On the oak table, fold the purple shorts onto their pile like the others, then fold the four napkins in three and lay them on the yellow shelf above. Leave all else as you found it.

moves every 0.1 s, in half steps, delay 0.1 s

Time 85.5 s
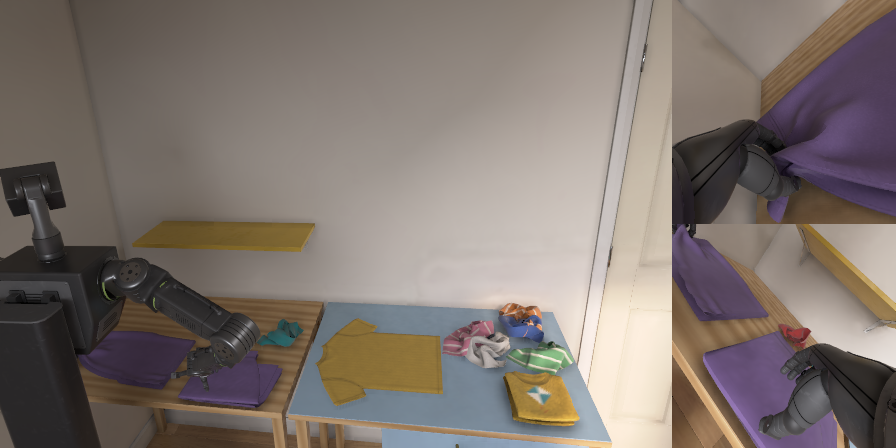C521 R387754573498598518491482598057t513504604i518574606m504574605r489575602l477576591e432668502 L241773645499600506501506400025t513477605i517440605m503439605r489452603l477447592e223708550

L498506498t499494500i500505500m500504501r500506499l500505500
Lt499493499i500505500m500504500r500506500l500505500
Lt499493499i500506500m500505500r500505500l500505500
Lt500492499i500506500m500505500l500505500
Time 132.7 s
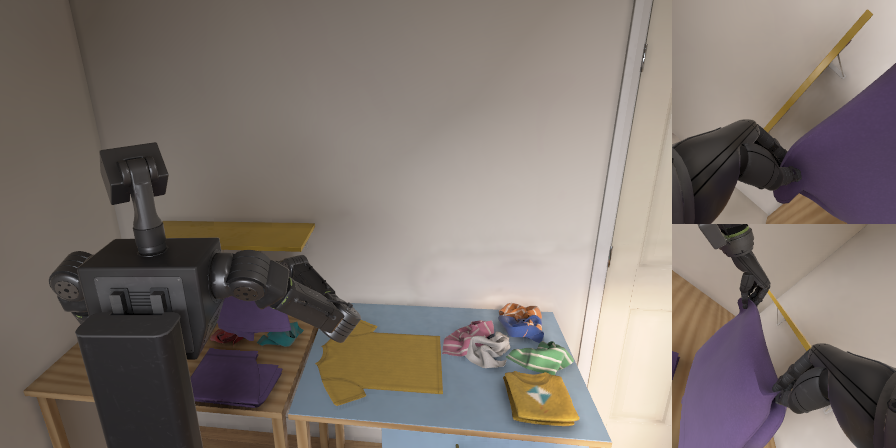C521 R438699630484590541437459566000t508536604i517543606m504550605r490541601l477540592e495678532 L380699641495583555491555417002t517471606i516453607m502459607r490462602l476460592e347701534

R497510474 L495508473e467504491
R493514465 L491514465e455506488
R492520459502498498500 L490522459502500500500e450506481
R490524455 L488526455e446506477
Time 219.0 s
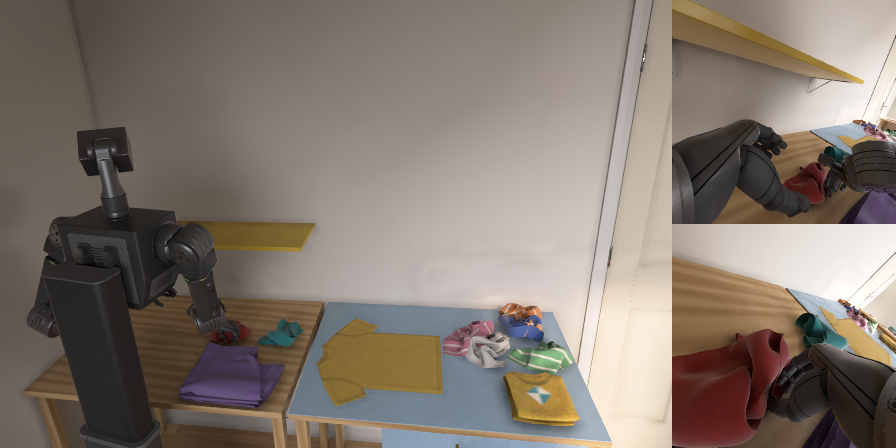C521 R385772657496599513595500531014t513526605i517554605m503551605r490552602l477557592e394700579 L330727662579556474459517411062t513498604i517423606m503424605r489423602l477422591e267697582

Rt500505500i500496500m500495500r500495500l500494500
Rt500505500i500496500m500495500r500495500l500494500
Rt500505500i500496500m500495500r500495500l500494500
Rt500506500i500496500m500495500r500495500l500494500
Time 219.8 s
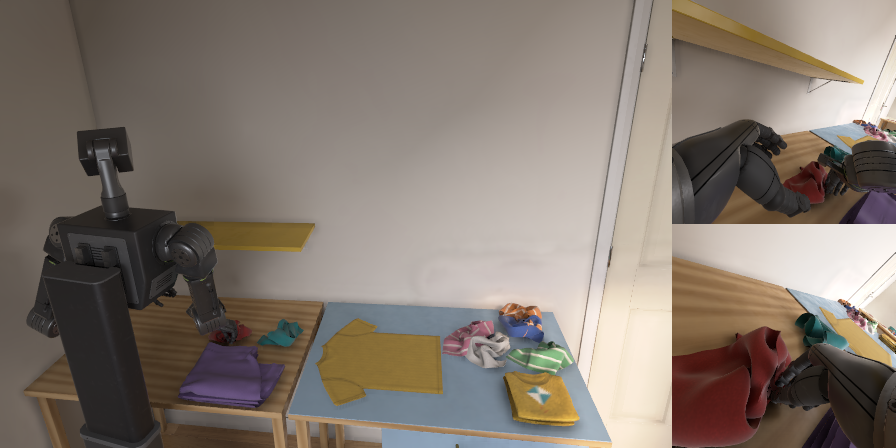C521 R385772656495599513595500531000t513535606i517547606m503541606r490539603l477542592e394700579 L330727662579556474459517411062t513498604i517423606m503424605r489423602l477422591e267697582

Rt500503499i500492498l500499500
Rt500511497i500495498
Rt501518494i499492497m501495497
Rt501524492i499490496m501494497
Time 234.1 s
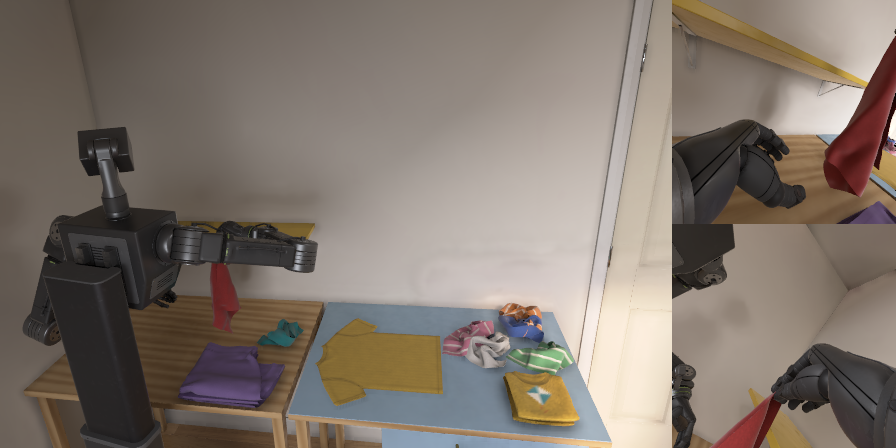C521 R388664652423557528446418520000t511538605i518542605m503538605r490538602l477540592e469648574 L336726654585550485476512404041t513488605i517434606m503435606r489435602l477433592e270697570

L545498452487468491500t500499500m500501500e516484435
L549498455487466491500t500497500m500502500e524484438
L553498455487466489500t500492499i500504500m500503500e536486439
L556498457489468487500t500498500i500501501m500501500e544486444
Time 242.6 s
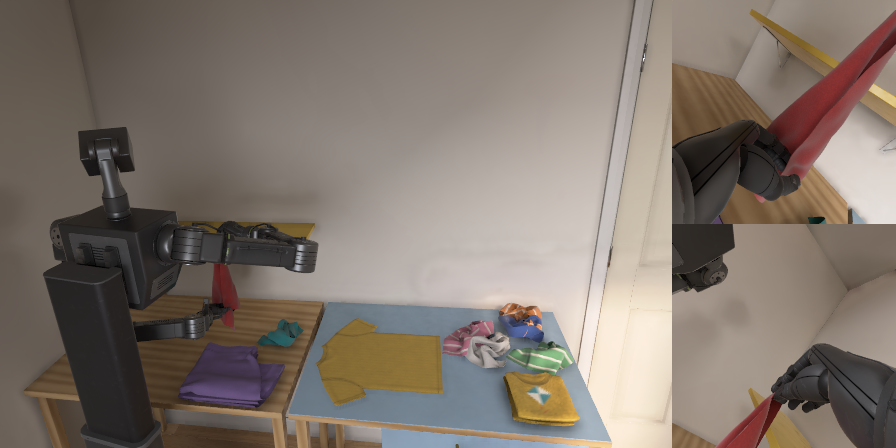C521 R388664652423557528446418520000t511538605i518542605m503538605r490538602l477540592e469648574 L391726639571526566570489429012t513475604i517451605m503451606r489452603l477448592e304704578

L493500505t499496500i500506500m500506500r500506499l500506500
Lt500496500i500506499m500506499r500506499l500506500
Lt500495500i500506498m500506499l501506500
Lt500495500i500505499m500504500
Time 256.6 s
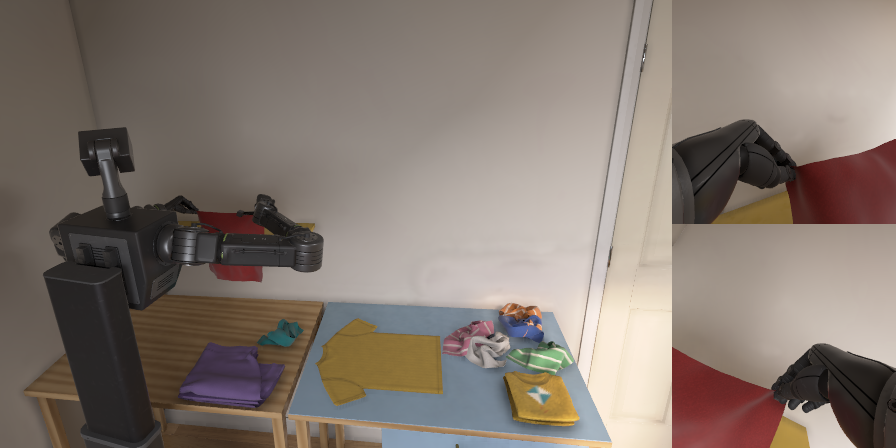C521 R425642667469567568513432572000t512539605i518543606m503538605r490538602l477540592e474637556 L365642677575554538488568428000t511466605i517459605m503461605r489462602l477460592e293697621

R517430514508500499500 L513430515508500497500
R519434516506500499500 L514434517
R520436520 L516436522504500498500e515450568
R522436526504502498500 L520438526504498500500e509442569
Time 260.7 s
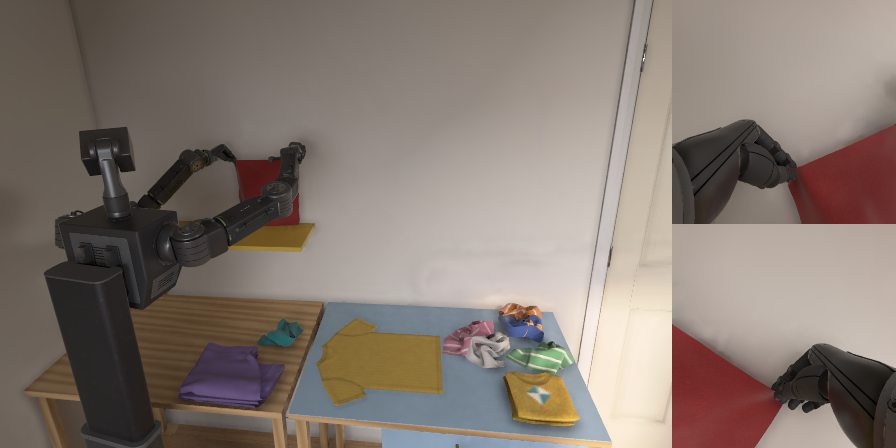C521 R455611728495570572513429570000t512539605i518543606m503538605r490538602l477540592e451616607 L393611738560561552488571431000t511466605i517459605m504461606r489462602l477460592e313644661

R490538481 L498540484
R490550475 L496552478498500500500
R491558469 L495558471
R490562463500498500500 L493560465
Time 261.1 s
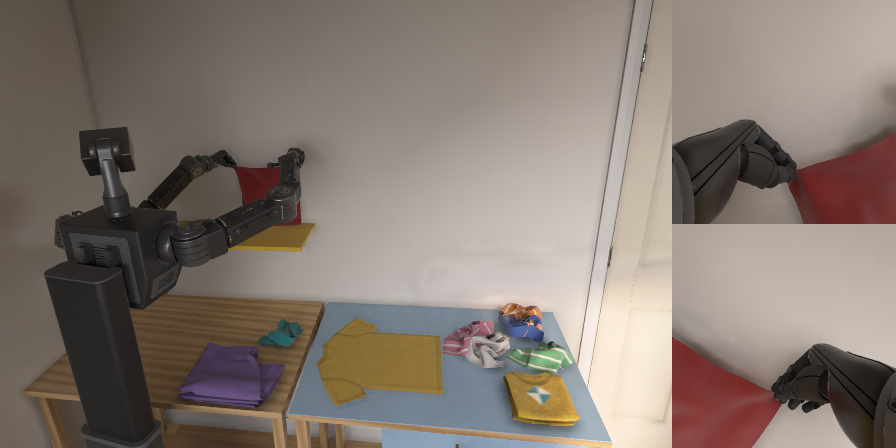C521 R454617725495570572513429570000t512539605i518543606m503538605r490538602l477540592e454619603 L393617736560561552488571431000t511466605i517459605m504461606r489462602l477460592e311649660

R488562459498498502500 L492560459
R488560455498496502500 L490560455498500502500
R487558450498496504500 L489558453496500502500e476546482
R487556448496496504500 L489556449496502500500
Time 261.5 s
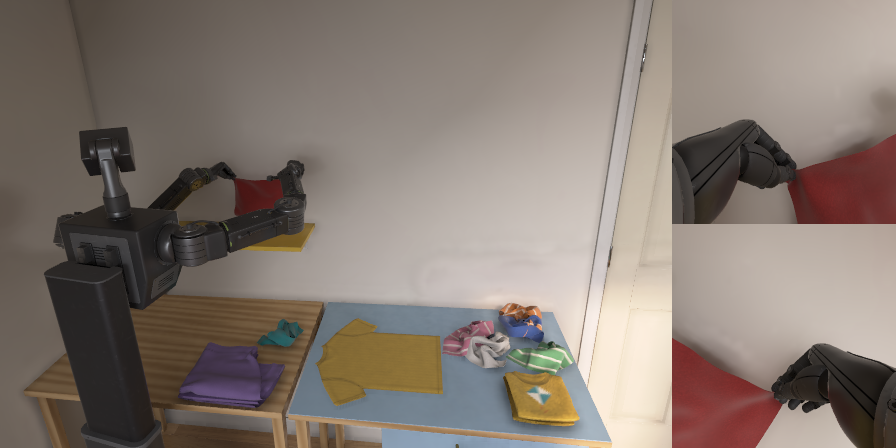C521 R453629719494570571512430570000t512539605i518543606m503538605r490538602l477540592e460627597 L392629729560561552488570430000t511466605i517459605m504461606r489462602l477460592e308659657

R487554446496496504500 L489554447496502500500
R487554444495496506500 L487554444494502499500
R488554442495496506500 L488550442
R488552441497496506500 L488550442496502500500
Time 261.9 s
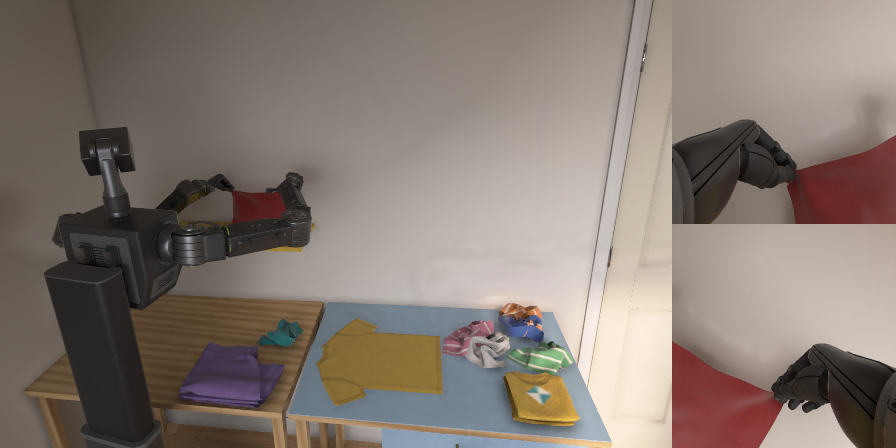C521 R451639710491571570513431572000t512539605i518543606m503538605r490538602l477540592e465634589 L390639720560563550488569428000t511466605i517459605m504461606r489462602l477460592e303668653

R488550441498496504500 L488550441496502498500
R486548440498494504500e517522449 L488550441
R486548440500494504500e515520451 L488548441498502498500
R486548440500496504500 L488546442
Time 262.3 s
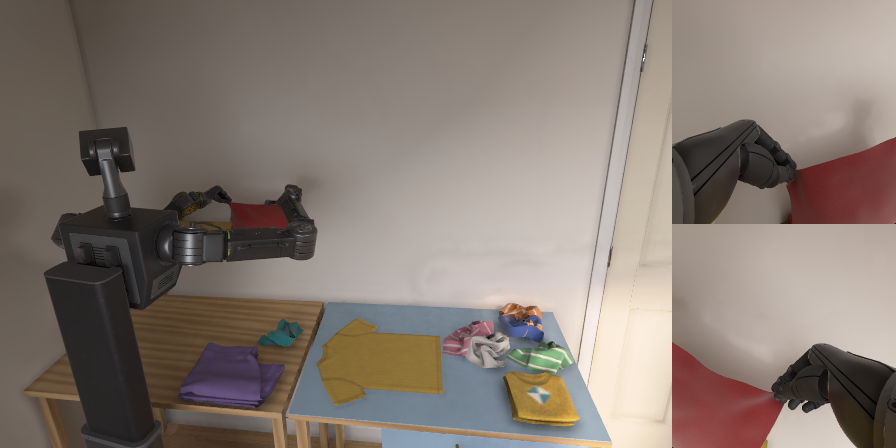C521 R450648699488572569513433573000t512539605i518543606m503538605r490538602l477540592e469640579 L389648710561563548488567427000t511466605i517459605m504461606r489462602l477460592e300677646

R488548441500496504500 L488544442500504498500
R488544441502496504500 L488544441e473534463
R488544441502496504500 L488544439500504498500
R486542438504496504500 L488542439502502498500
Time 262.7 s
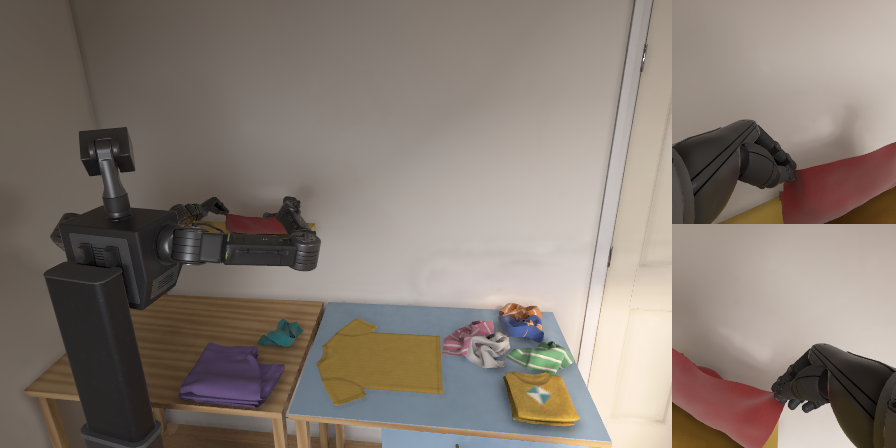C521 R448655690485571568513433573000t512539605i518543606m503538605r490538602l477540592e471645569 L387655701562562547488567427000t511466605i517459605m504461606r489462602l477460592e295684639

R486542438504496504500 L486542438502502496500
R486540436504496504500 L486540436504502496500
R486540436504494502500 L486538436
R486534440504496502500 L488534441502504496500
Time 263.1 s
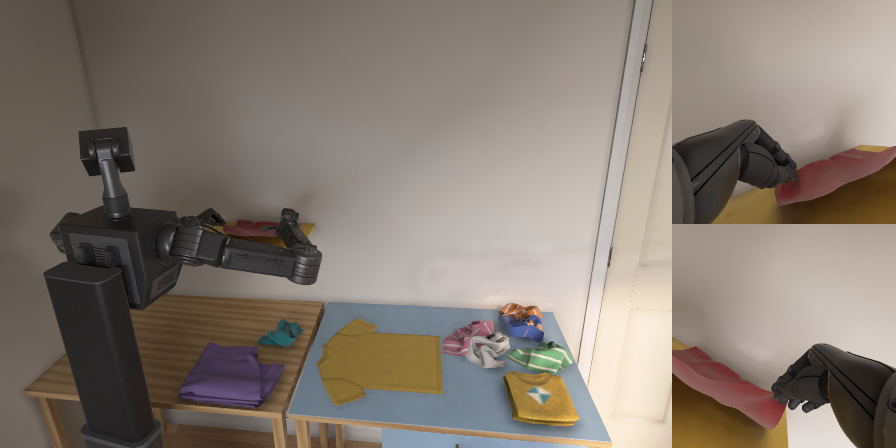C521 R446664678481569570513431572000t511539605i518543606m503538605r490538602l477540592e471650559 L385664689564560547488569428000t511466605i517459605m504461606r489462602l477460592e291691631

R487530448504496502500 L489528449502504496500
R490520463504498502500 L492522461e483514470
R492514475 L493514473502500498500
R495508485502498500500 L495508485
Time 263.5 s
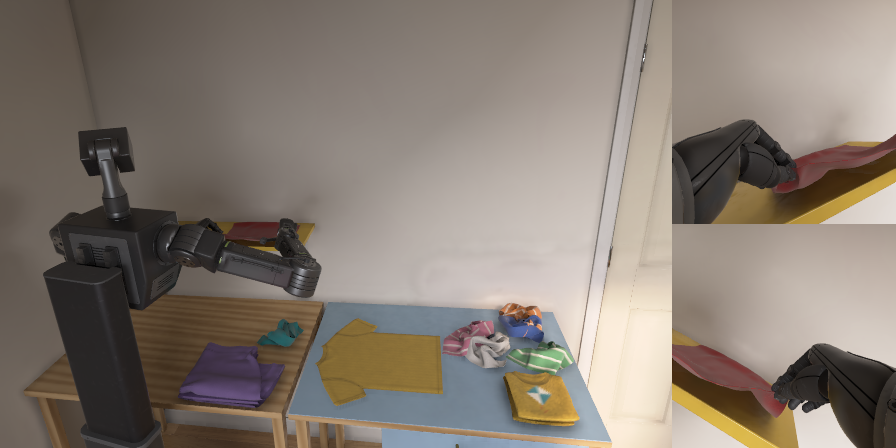C521 R444669669479567571512430570000t511539605i518543606m503538605r490538602l477540592e470654550 L384669680566559547488570430000t511466605i517459605m504461606r489462602l477460592e288695622

hold
hold
hold
hold
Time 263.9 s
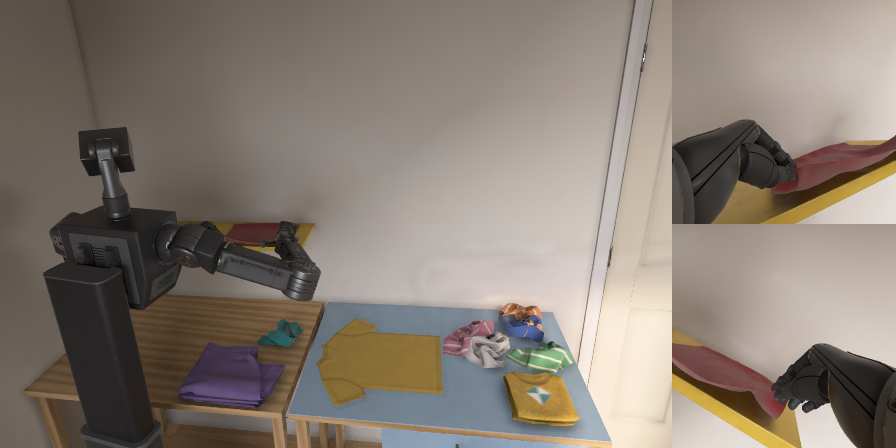C521 R444670668478566571512429570000t511539605i518543606m503538605r490538602l477540592e470655548 L384670678566558548489570430000t511466605i517459605m504461606r489462602l477460592e287696620

hold
R498492504 L496492504502502500500
R499484510 L495486510
R500472518500502500500 L496474518
R502464524 L498466524
R503454532500502498500 L501456532
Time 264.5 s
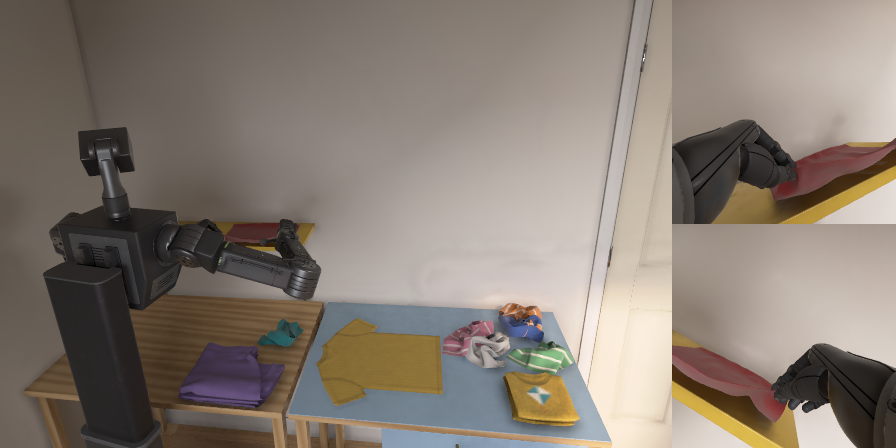C521 R444669669478566571512429570000t511539605i518543606m503538605r490538602l477540592e470654550 L383669679566558547488571431000t511466605i517459605m504461606r489462602l477460592e287695623

R504448541500502496500 L502448540
R504446545 L503446547
R503446549498504498500 L503448551
R503448551498504498500 L505448551500500500500e515460556
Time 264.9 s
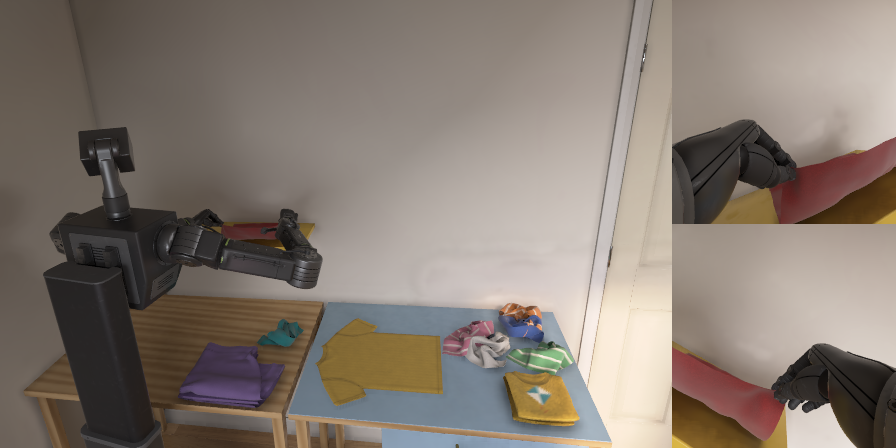C521 R445660676480567572512429570000t511539605i518543606m503538605r490538602l477540592e472649557 L384660687566558547488571431000t511466605i517459605m504461606r489462602l477460592e290691631

R503448553500504496500 L505448553
R503450555500504496500 L505450555500498502500
R504452557500504496500 L504452557502496504500
R506456561500504496500 L504458561502496504500
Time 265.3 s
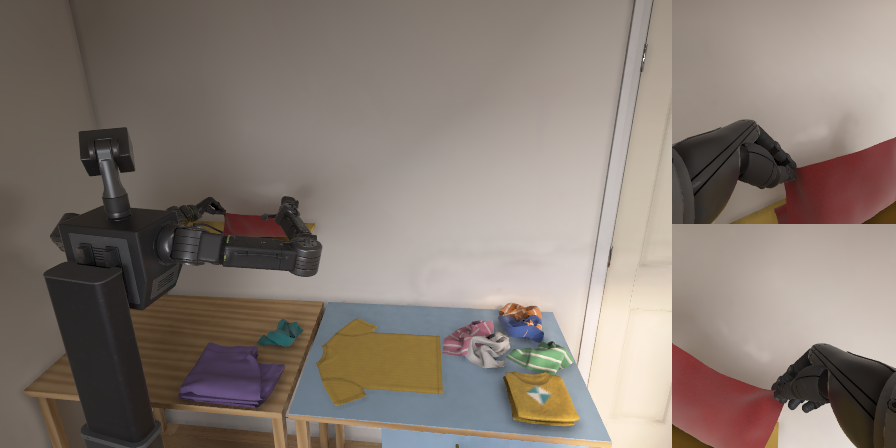C521 R447651686482568571512430570000t511539605i518543606m503538605r490538602l477540592e472645566 L386651697566558547487571430000t511466605i517459605m504461606r489462602l477460592e293684640

R506464561500504496500 L506464561502496504500
R506474563499504494500 L508474563502496504500
R508484565499504494500e480480564 L508484565502496504500
R507490567501506494500e475482568 L509490567502496502500
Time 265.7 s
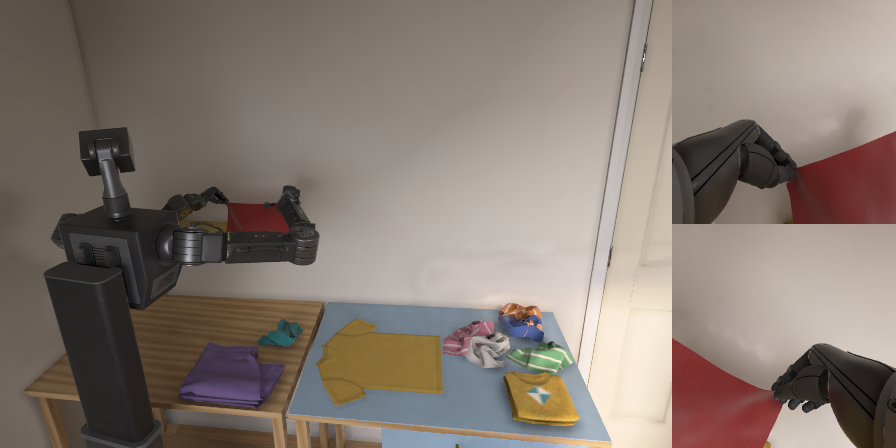C521 R448645697485568571512430570000t511540605i518543606m503538605r490538602l477540592e470641577 L387645708563560549487571430000t511466605i517459605m504461606r489462602l477460592e297677647

R509494569501506494500e471482567 L509494567502496502500
R509496569501506494500 L509496567502496502500
R509498567500506496500 L509498567502496502500
R509504567500506496500 L509506567502496502500
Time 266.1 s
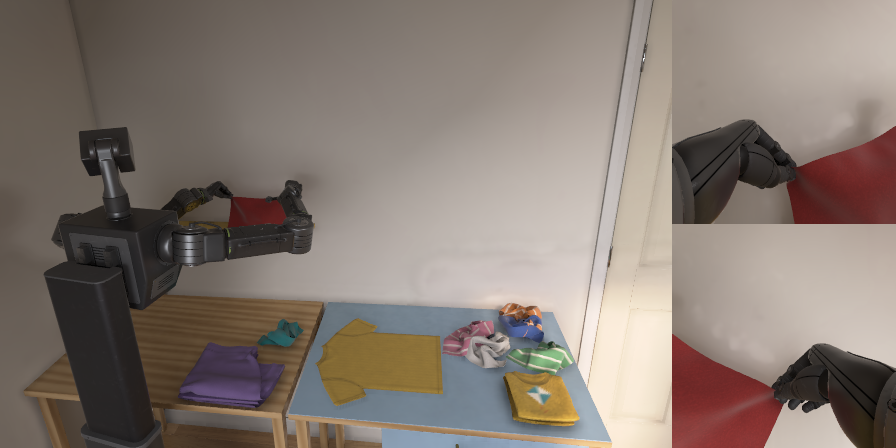C521 R450644710489569571512430570000t511540605i518543606m503538605r490538602l477540592e465637588 L389644720561561551487571431000t511466605i517459605m504461606r489462602l477460592e301671651

R510512565500506496500 L510512565502496504500
R508516557500504496500 L508518557
R505522547498504496500 L507520547500496502500
R503518534 L505518533500496502500
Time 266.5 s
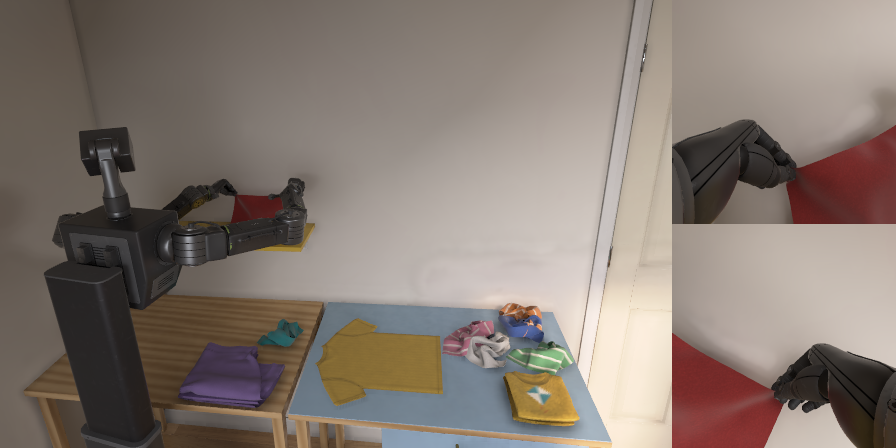C521 R452646722492569572512429570000t511540604i518543606m503538605r490538602l477540592e458635599 L391646732559562552487571431000t511466605i517459605m504461606r489462602l477460592e306666654

R502514522 L502512520
R499506510 L501506510
hold
hold
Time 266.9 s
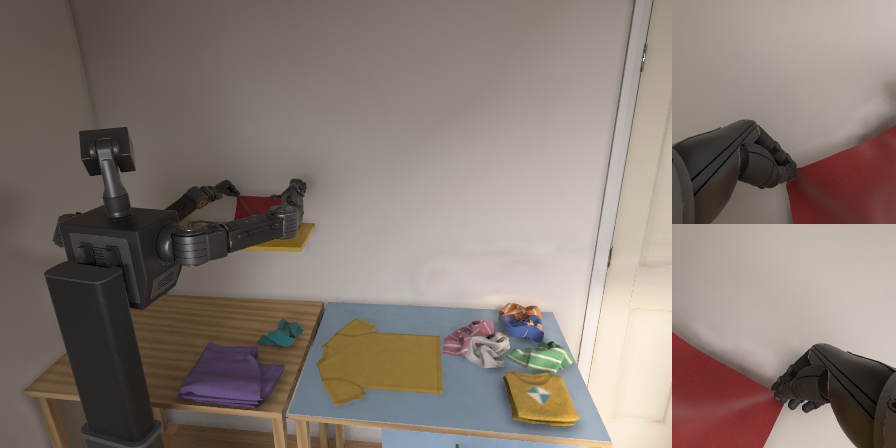C521 R453648727494570571512430570000t511540604i518543606m503538605r490538602l477540592e454633605 L392648738557563553487570430000t511466605i517459605m504461606r489462602l477460592e308665654

hold
R496500496500502498500
hold
hold
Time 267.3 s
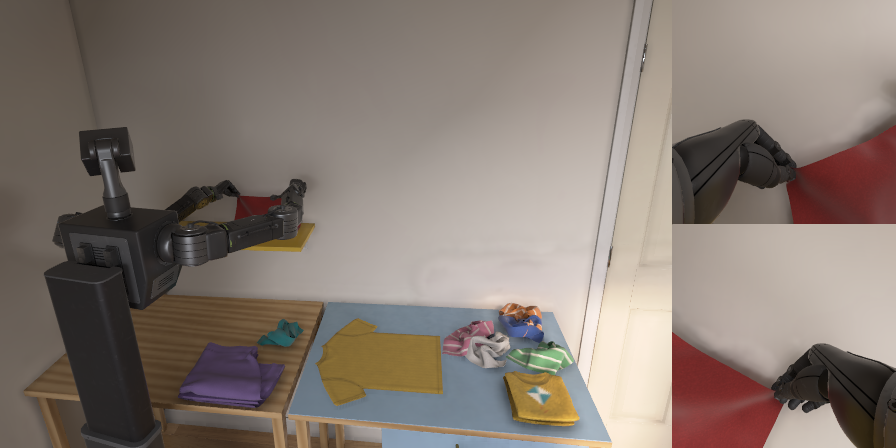C521 R453649728495570571512430570000t511540604i518543606m503538605r490538602l477540592e453633605 L392649738557563553487571430000t511466605i517459605m504461606r489462602l477460592e309665654

hold
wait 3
R495490487 L495490489e496494504
R492480477502500500500 L492480479502498500500e492496503
R490466461 L489466465502500498500
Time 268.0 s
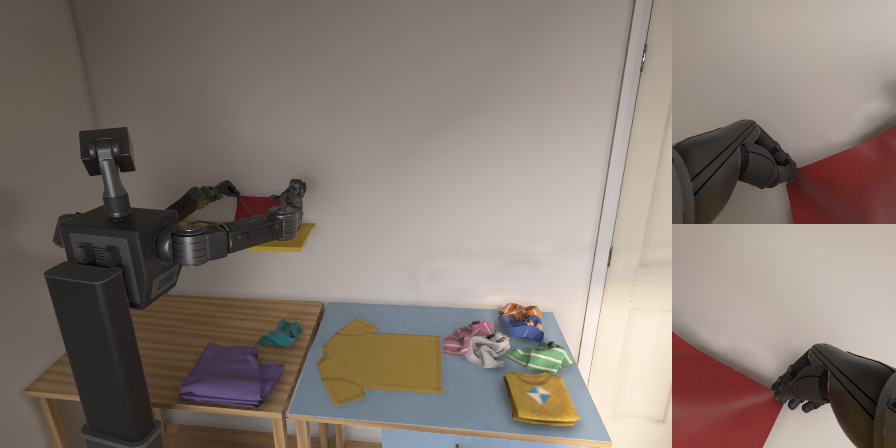C521 R453649727495570571512430570000t511540604i518543606m503538605r490538602l477540592e454634605 L392648738557563553487571430000t511466605i517459605m504461606r489462602l477460592e308665654

R487458448502498502500 L491458453
R488458442502496502500 L489458445498502496500
R486466438502496504500 L488466441
R486482438500496504500 L488482441498504498500
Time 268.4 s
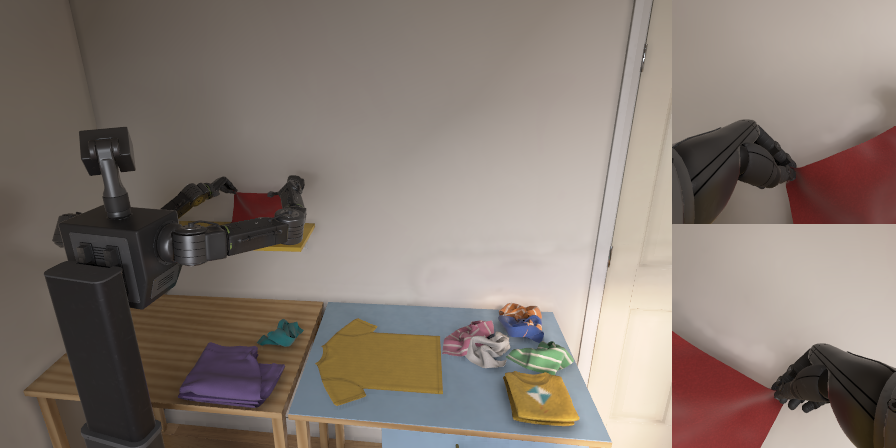C521 R452642720494569572512429569000t511540604i518543606m503538605r490538602l477540592e459635598 L391642731558562553488571431000t511466605i517459605m504461606r489462602l477460592e305666654

R486496438500496504500 L488496441500504496500
R486512438500494504500 L488510441500506496500
R486522440 L486520440498504496500
R489524451500496504500 L489524451498504498500
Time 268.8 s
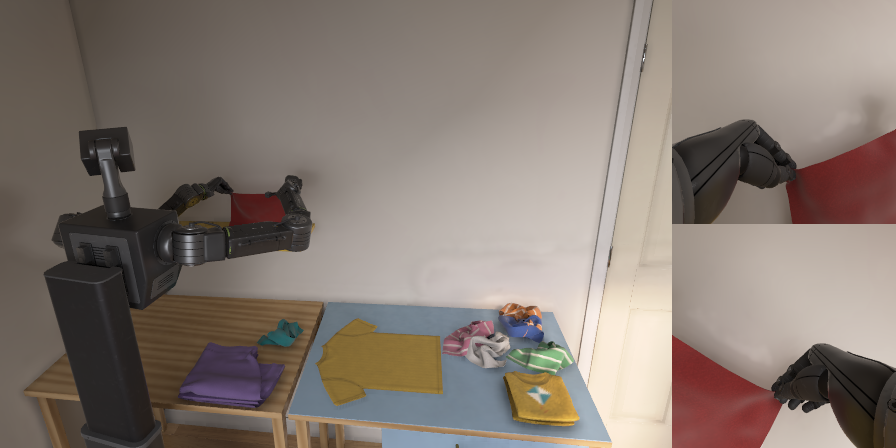C521 R450640710491569572512429569000t511540604i518543606m503538605r490538602l477540592e465637588 L389641720560561552488571431000t511466605i517459605m504461606r489462602l477460592e302670651

R492522463 L492522463
R495516485 L495516487
R497512508 L499512508
R501510528500500498500 L503510528e505488509
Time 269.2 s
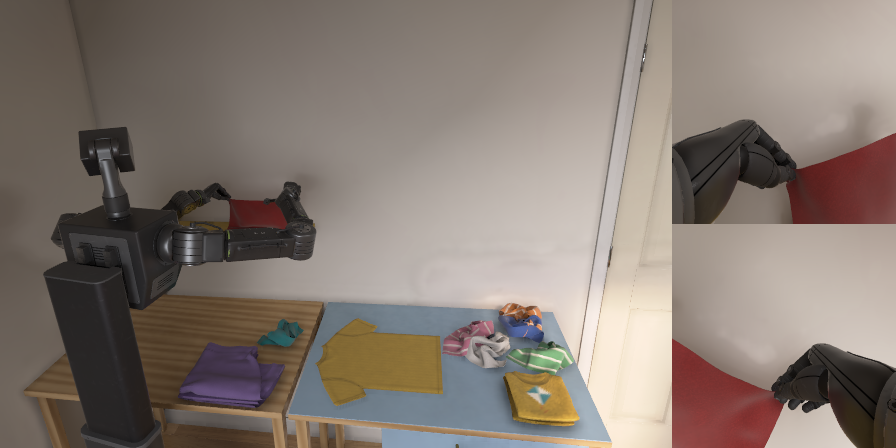C521 R449644703489569572513429569000t511540605i518543606m503538605r490538602l477540592e467641582 L388644714562560551488571430000t511466605i517459605m504461606r489462602l477460592e299675648

R504512543 L506512543500498502500e511484513
R505516549500504496500 L505514549e515482514
R505518549 L505518549502496502500e519486510
R505520547498504496500 L505520547502496502500
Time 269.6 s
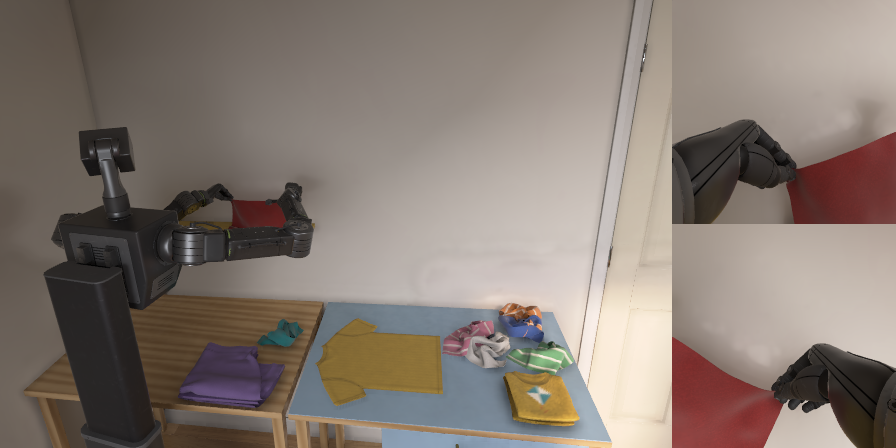C521 R450646708489569572512429569000t511540605i518543606m503538605r490538602l477540592e465641588 L389647719561561551488571430000t511466605i517459605m504461606r489462602l477460592e300673650

R506522545 L506524545502496504500
R506526545498504498500 L506528545500496504500
R506532545498504498500 L506530543497494506500
R504536543496504498500 L506534541497494506500
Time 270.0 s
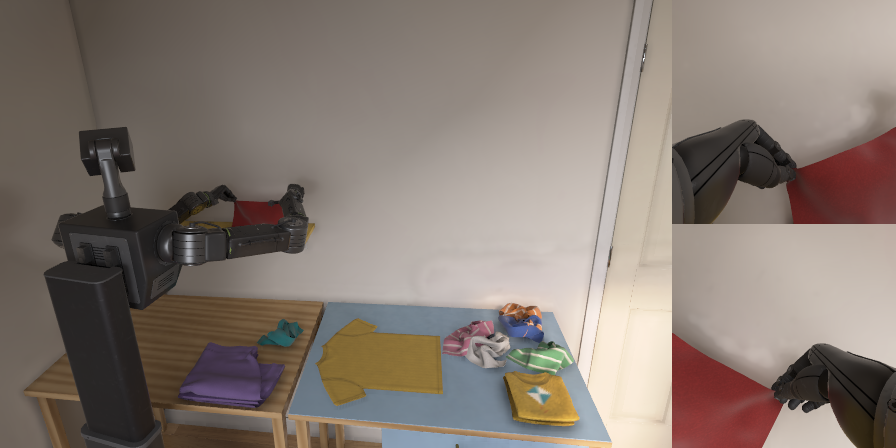C521 R452651718492570571512430570000t511540604i518543606m503538605r490538602l477540592e460641596 L391651729558562552488571430000t511466605i517459605m504461606r489462602l477460592e304670651

R504536539496504498500 L504534537497494506500
R503530528496502498500 L503530528498496504500
R502520518496502498500 L502522518498496504500
R499510506 L499512508
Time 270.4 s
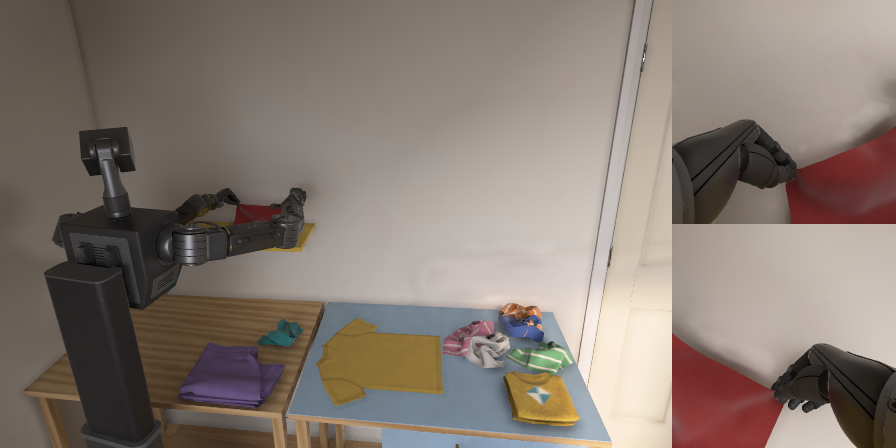C521 R453658726494571570513431571000t511540604i518543606m503538605r490538602l477540592e454640603 L392658737555565553488569429000t511466605i517459605m504461606r489462602l477460592e308669652

R498504500
hold
hold
hold
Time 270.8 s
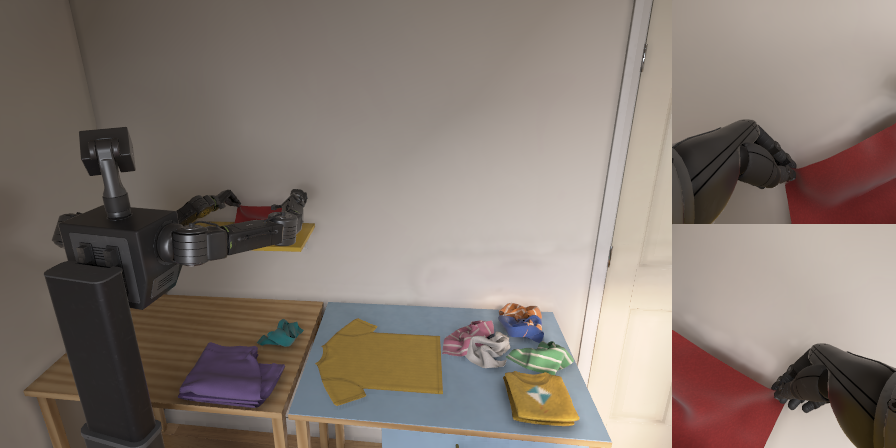C521 R453660727495572569512432572000t511540604i518543606m503538605r490538602l477540592e452639605 L392659738554566553488568428000t511466605i517459605m504461606r489462602l477460592e309669652

hold
L498498498
R495498493
R493498491 L498496496
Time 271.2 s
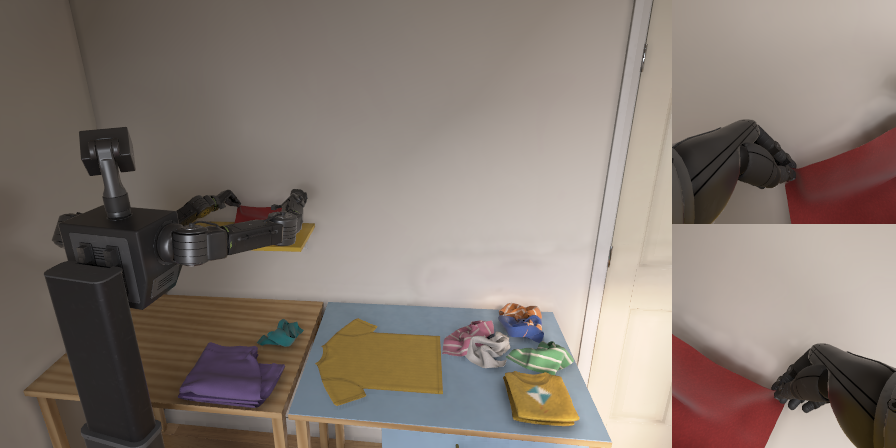C521 R453660727495572569512432572000t511540604i518543606m503538605r490538602l477540592e452639605 L392659738553566553488568428000t511466605i517459605m504461606r489462602l477460592e309669652

hold
hold
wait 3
L498498498
R498500496 L498502498
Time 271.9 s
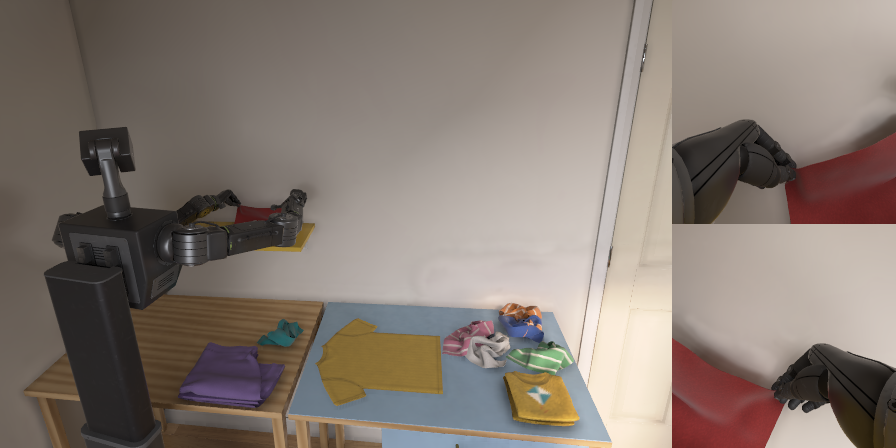C521 R453660727495572569512432572000t511540604i518543606m503538605r490538602l477540592e453640605 L392659738553566553488568428000t511466605i517459605m504461606r489462602l477460592e309669652

R498506498 L498508500
R500518500498500502500 L496520500498498502500
R498530498496500502500 L496530498495496506500
R497534494494500501500 L495536493493496507500
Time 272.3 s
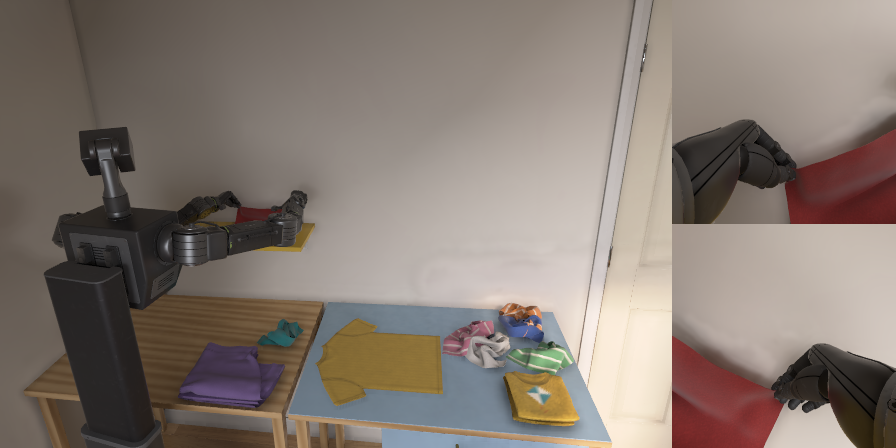C521 R453661727495572569513432572000t511540604i518543606m503538605r490538602l477540592e452640605 L392661738553566553488568428000t511466605i517459605m504461606r489462602l477460592e309669651

R495538485492500501500 L495538487493496507500
R492536475490500501500 L494534475493494507500
R490534463490502499500 L494532463493494509500
R489530453490502499500 L490530455493494509500e491520487
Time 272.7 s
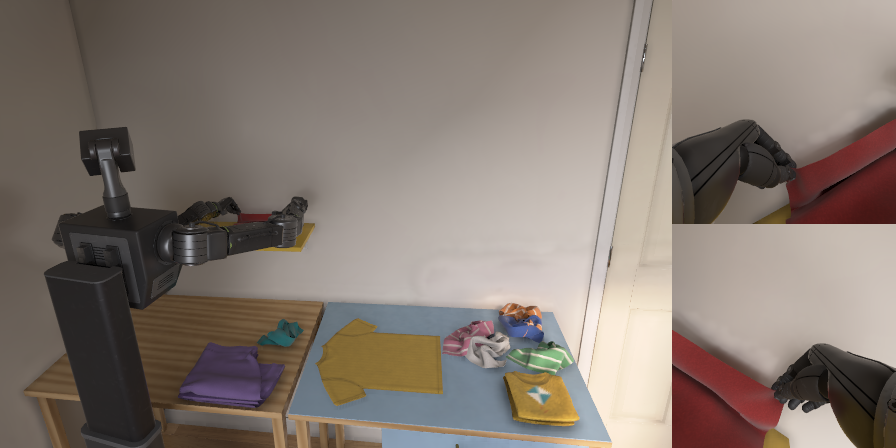C521 R453668726494575566513436575000t511540604i518543606m503538605r490538602l477540592e452641605 L392668737549570552487564425000t511466605i517459605m504461606r489462602l477460592e310671650

R489530449490502499500e523520466 L491528453493494509500e489518489
R489526451490502499500 L490526455493494509500
R488526455490500499500 L492526455491494509500
R488524457492500501500 L492524457491496509500
